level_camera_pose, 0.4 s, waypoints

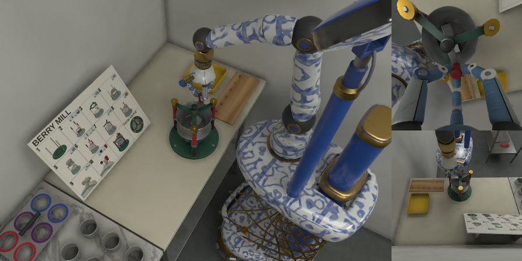R 26 1006 872, -2 100 -5, -19 4 98, 18, tips 0 -18 146, 15 8 146, -14 8 146. Base. Camera 1222, 0 82 58, 100 -1 0
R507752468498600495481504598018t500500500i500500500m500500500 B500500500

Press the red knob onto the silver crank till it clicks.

R507751468499600496481504598003t500513494i483491491m517490490
